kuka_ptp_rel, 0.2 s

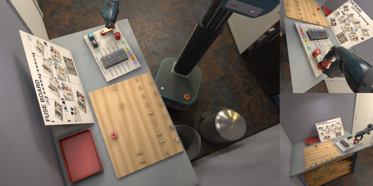R joints -49 18 62 105 76 -63 -46, 144 -528 66, 1 2 -100, 99 -11 0, 20, tips 14 29 124, 24 64 125, 6 65 125, -10 42 56, -22 41 51. Torso joints 872. Base. Camera 796 -244 1045, -32 -2 -95, -31 95 8

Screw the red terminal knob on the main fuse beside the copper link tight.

PTP_REL {A1 2.99, A2 -5.73, A3 -0.60, A4 6.92, A5 -18.68, A6 2.52, A7 24.42}
GRIP(5.3)
